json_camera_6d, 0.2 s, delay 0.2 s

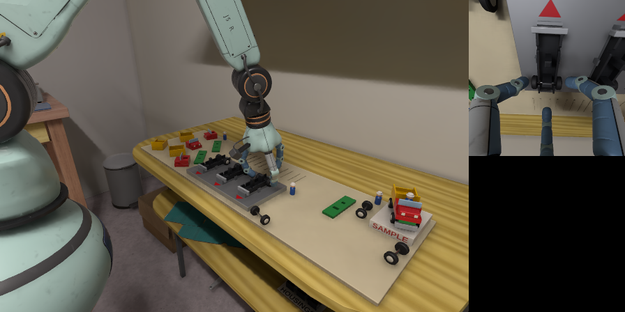R 88 44 708, 21 81 54, -25 -49 84, 66, tips 0 -41 147, 36 21 147, -35 20 146. Base. Camera 384, -2 -91 -41
{"arm": {"position": [0.088, 0.044, 0.708], "rotation": [-0.946, 0.309, -0.099, -0.248, -0.491, 0.836], "gripper": 0.066, "thumb": [0.000, -0.041, 0.147], "index": [0.036, 0.021, 0.147], "middle": [-0.035, 0.020, 0.146]}, "base": [0.000, 0.000, 0.000]}

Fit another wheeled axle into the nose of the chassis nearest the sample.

{"arm": {"position": [0.099, -0.001, 0.671], "rotation": [-0.966, 0.192, 0.175, 0.054, -0.510, 0.858], "gripper": 0.067, "thumb": [0.000, -0.041, 0.147], "index": [0.036, 0.021, 0.147], "middle": [-0.035, 0.020, 0.146]}, "base": [0.000, 0.000, 0.000]}
